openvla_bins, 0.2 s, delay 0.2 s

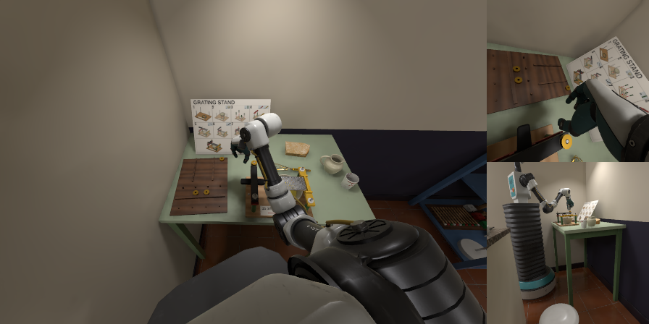R -13 -17 695, -1 71 71, -75 -47 46, 22, tips 15 21 124, 15 72 125, 7 44 74, -10 40 66, -22 39 60. Base. Head -26 49. Camera 1548, 0 -66 -75

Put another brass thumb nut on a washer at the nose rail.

107 122 159 130 140 138 61 128 128 128 128 128 128 128 128 128 128 128 128 128 128 128 128 128 128 128 128
